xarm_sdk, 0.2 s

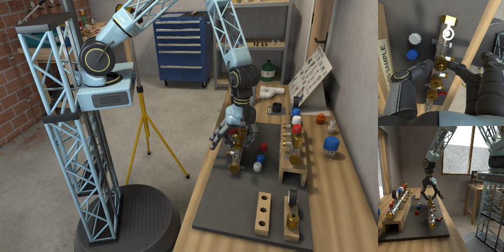R 574 -261 111, -4 1 -100, -97 25 5, 30, tips 0 -29 176, 30 100 174, 0 25 178, -30 105 172. Base. Camera 303 -1137 733, 8 86 -51, 99 -13 -7
arm.set_servo_cartesian([574.2, -260.8, 111.0, 177.4, 0.2, -104.4])
arm.set_gripper_position(169)
arm.move_thumb(0.0, -28.7, 175.6)
arm.move_index(30.3, 100.0, 174.3)
arm.move_middle(0.0, 24.8, 177.6)
arm.move_ring(-30.3, 104.9, 172.3)
base.move(0.0, 0.0, 0.0)

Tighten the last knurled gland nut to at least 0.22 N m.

arm.set_servo_cartesian([574.3, -260.5, 111.6, 177.4, 0.2, -104.3])
arm.set_gripper_position(164)
arm.move_thumb(0.0, -29.7, 175.6)
arm.move_index(30.3, 101.1, 174.3)
arm.move_middle(0.0, 24.9, 177.7)
arm.move_ring(-30.3, 105.9, 171.8)
